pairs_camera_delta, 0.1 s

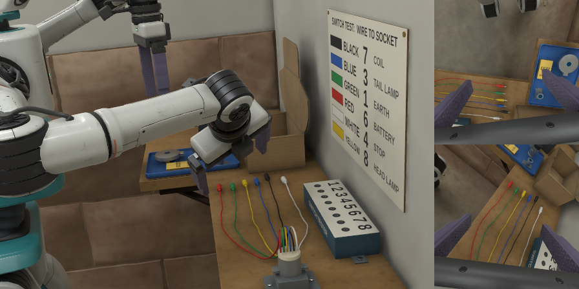R 29 43 987, 6 44 90, 80 -56 23, 128. L -134 -109 1163, 10 94 33, -34 -28 90, 128. Camera 507, -10 -94 -33

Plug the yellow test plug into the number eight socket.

R: position x=+8 y=-4 z=+34 rotation rx=+2.9 ry=+1.8 rz=+6.7 | L: position x=+0 y=+1 z=+0 rotation rx=-0.1 ry=+0.0 rz=+0.0
